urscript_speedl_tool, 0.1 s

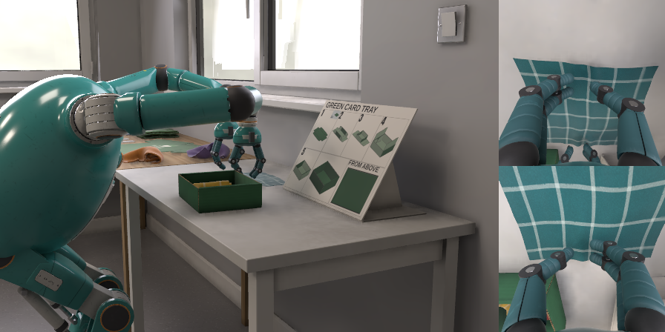R -9 325 1771, -1 100 0, 93 1 36, 23, tips 0 -21 145, 12 20 146, -12 19 146. L -75 325 1943, 0 100 1, 93 0 36, 23, tips 0 21 145, 12 -20 147, -12 -20 147. Base. Camera 365, 0 17 99, 100 1 0

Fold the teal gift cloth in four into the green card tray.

speedl(in_tool([-0.013, 0.043, 0.020, 0.00, 0.00, 0.00]), a=5) # right
rq_move(208) # right
set_thumb([0.000, 0.000, 0.000]) # right
set_index([0.000, 0.000, 0.000]) # right
set_middle([0.000, 0.000, 0.000]) # right
speedl(in_tool([-0.003, 0.034, 0.027, 0.00, 0.00, 0.00]), a=5) # left
rq_move(207) # left
set_thumb([0.000, 0.000, 0.000]) # left
set_index([0.000, 0.000, 0.000]) # left
set_middle([0.000, 0.000, 0.000]) # left
set_base([0.000, 0.000, 0.00])
